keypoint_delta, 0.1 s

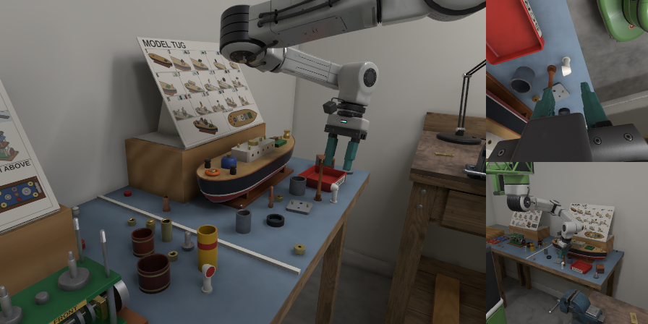R 256 266 795, -17 97 -20, 74 0 -67, 43. Base. Camera 376, 1 32 95, 100 -3 0

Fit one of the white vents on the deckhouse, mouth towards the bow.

R501522498505500497494499506 B500500500
